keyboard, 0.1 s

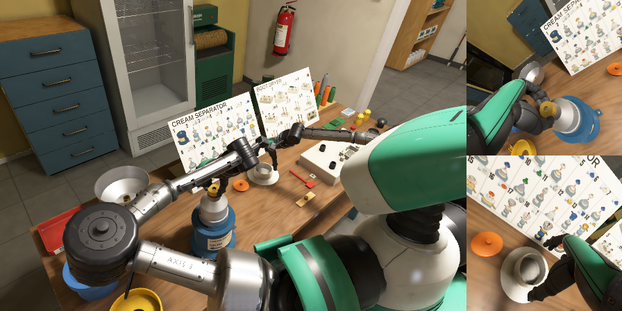R 179 774 903, 0 100 -1, -66 0 75, 96, tips 15 -9 124, 24 102 125, 7 102 125, -10 40 66, -22 39 59. L -22 595 562, 1 100 -1, 74 -1 -67, 27, tips 16 -26 124, 24 -68 126, 6 -67 125, -10 -41 60, -21 -40 55. Camera 1586, 4 64 77, 100 -6 0

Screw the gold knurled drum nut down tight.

R> x1 L> e11 x15
